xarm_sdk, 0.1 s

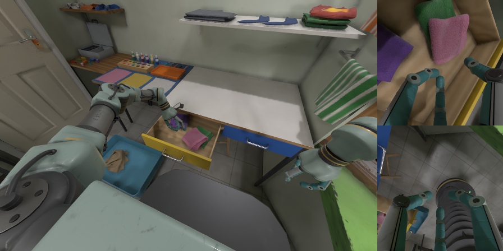R 393 -265 860, 0 0 -100, -100 1 0, 37, tips 0 -26 147, 24 13 147, -23 14 147. L 555 289 712, -14 -51 -85, -21 -82 53, 39, tips 0 61 147, 9 -5 147, -9 -5 147. Base. Head 22 48. Camera 99 29 1321, 62 25 -75, 37 -93 0
right.set_servo_cartesian([392.9, -265.4, 860.0, -180.0, 0.0, -90.4])
right.set_gripper_position(223)
right.move_thumb(0.0, -26.4, 146.5)
right.move_index(23.6, 13.2, 147.0)
right.move_middle(-22.8, 13.5, 146.7)
left.set_servo_cartesian([554.8, 288.6, 712.3, 148.0, 0.3, -14.7])
left.set_gripper_position(231)
left.move_thumb(0.0, 61.2, 146.9)
left.move_index(9.4, -5.3, 146.8)
left.move_middle(-8.6, -4.8, 147.0)
base.move(0.0, 0.0, 0.0)
head.move(21.9, 48.0)

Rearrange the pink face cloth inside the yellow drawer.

right.move_thumb(0.0, -26.9, 146.5)
right.move_index(23.5, 13.1, 147.1)
right.move_middle(-22.7, 13.4, 146.7)
left.set_servo_cartesian([556.4, 286.9, 686.0, 147.9, 0.1, -15.6])
left.set_gripper_position(228)
left.move_thumb(0.0, 61.5, 146.9)
left.move_index(9.7, -5.7, 147.1)
left.move_middle(-8.8, -5.0, 146.9)
base.move(-0.2, 0.0, 0.0)
head.move(21.8, 48.0)
